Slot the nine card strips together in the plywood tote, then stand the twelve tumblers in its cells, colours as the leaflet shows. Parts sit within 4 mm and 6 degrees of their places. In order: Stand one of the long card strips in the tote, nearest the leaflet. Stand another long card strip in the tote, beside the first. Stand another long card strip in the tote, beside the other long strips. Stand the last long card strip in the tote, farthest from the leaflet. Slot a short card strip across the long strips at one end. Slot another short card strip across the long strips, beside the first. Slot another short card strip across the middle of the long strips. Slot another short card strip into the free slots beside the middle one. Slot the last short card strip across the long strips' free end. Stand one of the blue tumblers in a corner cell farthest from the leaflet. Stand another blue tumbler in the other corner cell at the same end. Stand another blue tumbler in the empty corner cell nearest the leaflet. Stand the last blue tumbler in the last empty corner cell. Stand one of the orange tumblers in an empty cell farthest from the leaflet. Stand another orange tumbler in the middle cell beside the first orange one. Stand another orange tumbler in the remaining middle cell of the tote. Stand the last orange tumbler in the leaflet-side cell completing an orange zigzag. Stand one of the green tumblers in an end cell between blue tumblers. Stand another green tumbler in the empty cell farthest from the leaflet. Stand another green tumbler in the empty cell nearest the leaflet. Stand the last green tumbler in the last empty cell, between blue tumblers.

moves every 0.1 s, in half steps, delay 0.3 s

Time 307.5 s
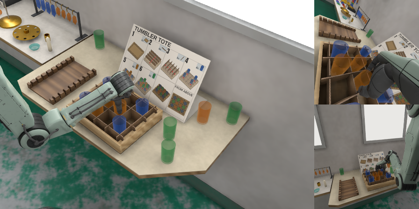C545 R468760512500600500493500600034t519520648i519591650m508554576r486552567e402724443

R541448491500518500500i500508500m500498509r500499506
R568464485500528500500m500498509r500499506
R580484482501532502500m500500507r501499506
R582496483500534500500r501499505
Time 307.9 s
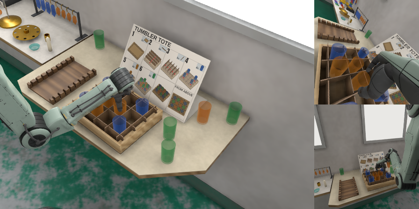C545 R470752511501600500497500600043t519514648i519598650m508553580r486551570e405723444

R581500485498536501500r500499504
R580498490499536498500m499500501
R581498492499534498500
R581500494499534498500m500500501
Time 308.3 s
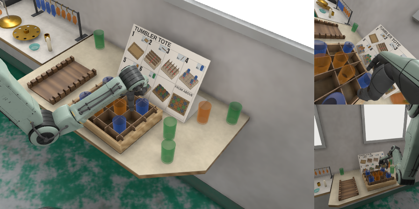C545 R486749508500600500519500598046t519511648i519601650m508552588r487549577e411721445

R582500498499536498500
R581500500499536498500
R580500504499534496500
R581500506499534496500
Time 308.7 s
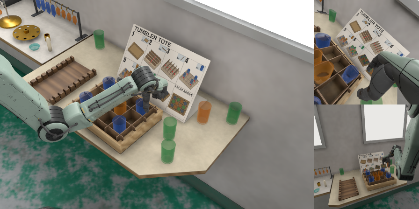C545 R506749505499600500548501588047t519511648i519601650m508552589r486549579e422717448

R579500509501536498500
R580500513501536498500
R580500517499534496500
R580498519499534496500
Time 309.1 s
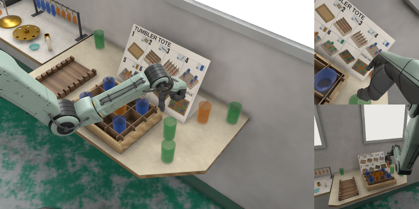C545 R525749506499600500570501572047t519511648i519601650m508552590r486549579e431712451

R579500521499536498500
R577500524499534498500
R569506524499530496500
R560514522499526496500
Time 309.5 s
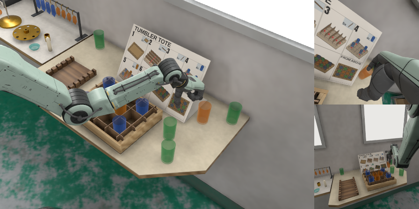C545 R543749509499600500586501551047t519511648i519601650m508552590r486549579e443702458

R542522515499518496500
R521528509501510496500
R505524505
hold
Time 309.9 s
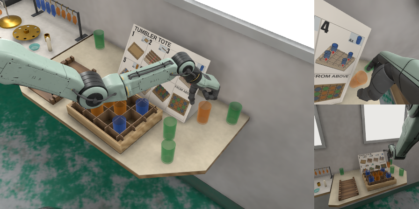C545 R556751513498600500595502532047t519511648i519601650m508552590r486549579e452692464

hold
R500500500500500500500
hold
hold
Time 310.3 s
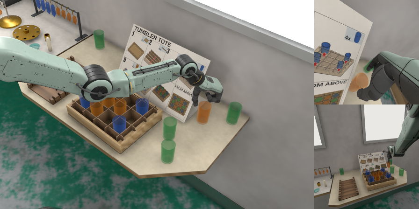C545 R559755514500600500596500528047t519511648i519601650m508552590r486549579e454689465

R498520501t500502500i500499500
R498536501t500505500i500496500
R498538501t500506500i500495500
R500526500t500505500i500495500
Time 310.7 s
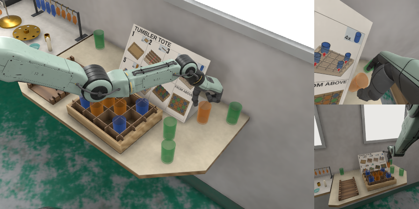C545 R559756514500600500596500528046t519511648i519601650m508552590r486549579e454689466

R499514498t500504500i500495500
R499504498t500504500i500495500
Rt500504500i500495500
R498500501t500503500i500495500
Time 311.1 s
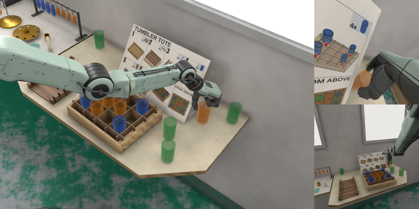C545 R559763514500600500596500528038t519517648i519596650m508552590r486549579e455687466

Rt500503500i501500500
Rt501502500i501497500m500500499
Rt501507499i501492499m500500497r500500498
Rt501511498i501486498m500499496r500500496
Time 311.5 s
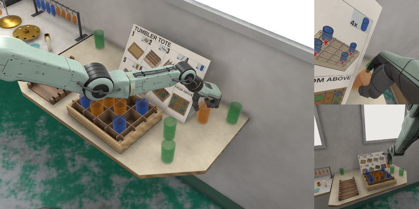C545 R559763514500600500596500528032t519520649i519591650m508552590r486549579e455687466

Rm500500496
Rt501513498i501486498m500500496r500500497
Rm500500496r500500497
R500494500i502487498m500500496r500501497
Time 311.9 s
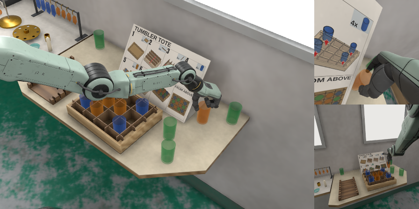C545 R559763514500600500596500528030t519522648i520590650m508552587r486549577e455687466

R500470500m500500496r500501497
R500440500m500500496r500501497
R500414500
R500402500m500501497r500501497
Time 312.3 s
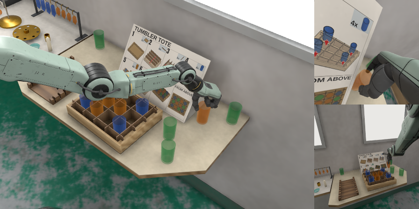C545 R559762514500600500596500528030t519522648i520590650m508552581r486550572e454688466

R494400500
R485406498500502500500
R463432494498504501500
R442456492499504502500
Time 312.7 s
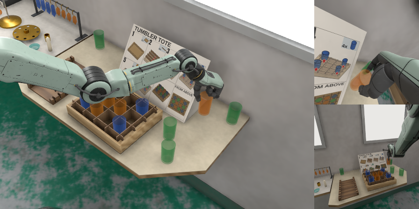C545 R559743514500600500596500528030t519522648i520590650m508553577r486551569e453690465

R424476490499504502500
R412490490501506502500
R402500492501508502500
R399500495499508502500
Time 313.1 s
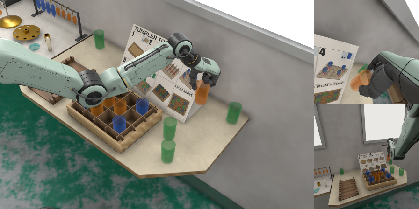C545 R551730513501600500597499525031t519522648i520590650m508553576r486551568e448696464

R401500501499508502500
R400502507499508502500
R402502513499506502500
R404500519499506502500
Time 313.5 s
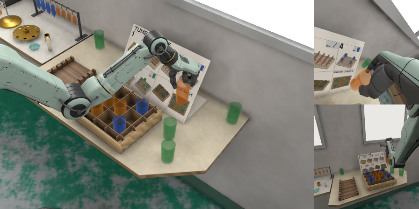C545 R530729511501600501598499520031t519522648i520590650m508553576r486551568e433708462

R403500525499508502500
R402500530499508502500
R406502535499508502500
R409506538499506502500
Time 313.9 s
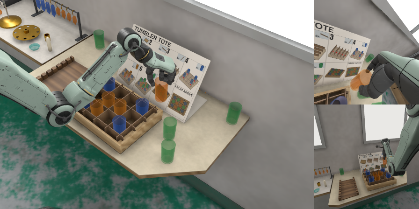C545 R506729515501600501599499514031t519522648i520590650m508553576r486551568e416717460

R422524534499506502500
R445548526
R467556516501502502500
R487546506
